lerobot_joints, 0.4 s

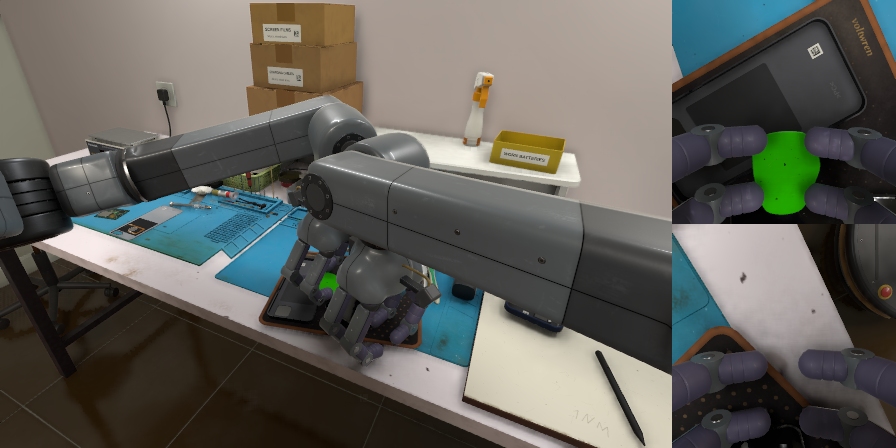R joints 83 3 -96 92 83 -86 -85, 523 192 3, 0 -3 -100, -100 10 0, 20, tips 22 -20 156, 22 19 156, -22 20 156, -22 -20 156. L joints 32 59 -30 104 -120 105 33, 546 327 14, -1 12 -99, 99 10 0, 24, tips 22 22 155, 22 -21 155, -22 -23 156, -22 24 156. Torso joints 510. Camera 219 -45 422, 59 63 -50, 73 -68 1
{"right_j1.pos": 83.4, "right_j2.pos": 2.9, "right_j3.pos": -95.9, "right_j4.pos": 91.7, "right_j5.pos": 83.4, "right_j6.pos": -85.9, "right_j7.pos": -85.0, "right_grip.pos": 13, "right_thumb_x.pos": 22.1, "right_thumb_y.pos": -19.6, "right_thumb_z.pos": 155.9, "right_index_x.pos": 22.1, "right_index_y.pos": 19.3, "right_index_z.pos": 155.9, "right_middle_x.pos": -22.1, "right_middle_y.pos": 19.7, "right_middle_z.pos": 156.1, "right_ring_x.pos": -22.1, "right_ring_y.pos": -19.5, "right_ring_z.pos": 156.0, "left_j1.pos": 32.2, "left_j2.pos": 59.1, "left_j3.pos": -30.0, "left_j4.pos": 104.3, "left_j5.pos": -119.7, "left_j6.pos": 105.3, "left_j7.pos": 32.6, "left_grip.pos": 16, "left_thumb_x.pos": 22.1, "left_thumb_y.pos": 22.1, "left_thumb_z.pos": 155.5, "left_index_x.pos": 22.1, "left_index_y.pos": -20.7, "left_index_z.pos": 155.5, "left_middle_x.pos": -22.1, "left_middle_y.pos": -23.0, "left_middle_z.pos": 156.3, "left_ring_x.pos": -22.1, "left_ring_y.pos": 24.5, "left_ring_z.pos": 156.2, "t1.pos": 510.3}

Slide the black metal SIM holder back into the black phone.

{"right_j1.pos": 83.3, "right_j2.pos": 2.3, "right_j3.pos": -95.9, "right_j4.pos": 91.2, "right_j5.pos": 83.3, "right_j6.pos": -85.9, "right_j7.pos": -85.0, "right_grip.pos": 13, "right_thumb_x.pos": 22.0, "right_thumb_y.pos": -19.6, "right_thumb_z.pos": 155.9, "right_index_x.pos": 22.1, "right_index_y.pos": 19.3, "right_index_z.pos": 155.6, "right_middle_x.pos": -22.1, "right_middle_y.pos": 20.0, "right_middle_z.pos": 156.1, "right_ring_x.pos": -22.1, "right_ring_y.pos": -19.6, "right_ring_z.pos": 156.2, "left_j1.pos": 32.3, "left_j2.pos": 59.0, "left_j3.pos": -30.2, "left_j4.pos": 104.3, "left_j5.pos": -120.0, "left_j6.pos": 105.4, "left_j7.pos": 32.6, "left_grip.pos": 6, "left_thumb_x.pos": 22.1, "left_thumb_y.pos": 21.1, "left_thumb_z.pos": 153.9, "left_index_x.pos": 22.1, "left_index_y.pos": -17.2, "left_index_z.pos": 154.0, "left_middle_x.pos": -22.1, "left_middle_y.pos": -16.5, "left_middle_z.pos": 153.5, "left_ring_x.pos": -22.1, "left_ring_y.pos": 17.1, "left_ring_z.pos": 154.0, "t1.pos": 510.2}
